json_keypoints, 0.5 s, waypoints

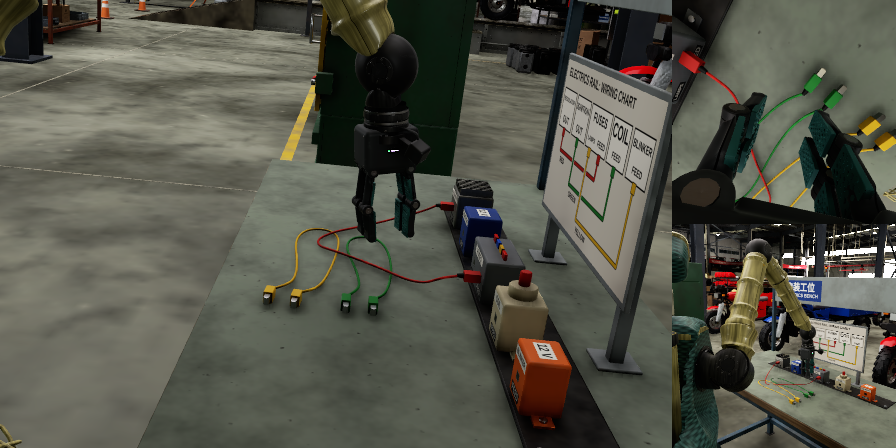R 618 -484 123, 11 -4 -99, -92 37 -11, 46. Camera -160 -1254 477, 63 71 -32, 77 -64 9
{"arm": {"points": [605.0, -478.4, 242.2, 648.0, -496.0, 126.7, 587.3, -471.5, 119.2]}}

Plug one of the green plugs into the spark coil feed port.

{"arm": {"points": [532.0, -404.0, 168.6, 590.6, -456.6, 72.3, 545.9, -416.2, 45.5]}}
